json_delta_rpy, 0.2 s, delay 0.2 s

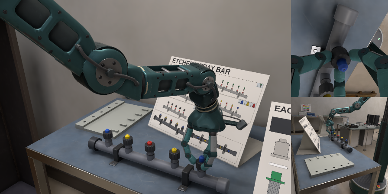R 566 26 88, -24 -7 -97, -93 -28 24, 26, tips 0 -22 152, 22 13 153, -14 8 151. Base. Camera 120 -509 556, 44 82 -37, 87 -49 -6

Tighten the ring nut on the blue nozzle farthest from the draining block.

{"arm": {"position": {"x": 0.0, "y": 0.0, "z": 8.7}, "rotation": {"roll": 0.0, "pitch": -0.2, "yaw": -0.6}, "grip": 0.22, "thumb": {"thumb_x": 0.0, "thumb_y": -3.8, "thumb_z": -0.5}, "index": {"index_x": 2.3, "index_y": 1.0, "index_z": -0.7}, "middle": {"middle_x": -3.2, "middle_y": 2.6, "middle_z": -0.1}}}
